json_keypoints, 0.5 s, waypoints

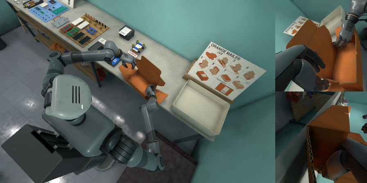R 583 -133 837, 87 -13 -48, 14 99 -1, 0, tips 14 41 122, 24 55 124, 6 55 124, -13 55 120. L 554 108 970, 17 -10 -98, -48 86 -18, 29, tips 16 -24 123, 26 -69 124, 6 -70 124, -15 -70 121. Base. Camera 55 -236 1775, 41 19 -89, 59 -80 10
{"right": {"points": [479.1, -117.3, 894.9, 581.6, -142.5, 837.1, 584.5, -122.7, 836.9], "thumb": [14.1, 40.9, 121.9], "index": [24.3, 55.4, 124.0], "middle": [5.6, 55.4, 124.0], "ring": [-13.3, 55.2, 120.4]}, "left": {"points": [532.9, 121.0, 1087.8, 541.9, 129.5, 965.9, 565.3, 87.4, 974.5], "thumb": [16.4, -24.2, 123.4], "index": [25.6, -69.4, 124.4], "middle": [5.6, -69.6, 124.2], "ring": [-14.6, -69.9, 120.9]}, "base": [0.0, 0.0, 0.000]}

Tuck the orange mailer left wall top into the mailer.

{"right": {"points": [477.8, -120.4, 874.4, 582.7, -146.1, 821.2, 585.6, -126.3, 821.0], "thumb": [18.8, 56.9, 115.7], "index": [23.2, 46.4, 120.4], "middle": [5.6, 52.9, 122.4], "ring": [-13.3, 54.3, 120.1]}, "left": {"points": [587.3, 156.2, 1054.5, 596.1, 156.8, 932.7, 594.0, 112.3, 940.7], "thumb": [16.6, -27.8, 123.3], "index": [25.6, -68.3, 124.4], "middle": [5.6, -69.4, 124.0], "ring": [-14.9, -69.4, 120.9]}, "base": [0.0, 0.0, 0.001]}
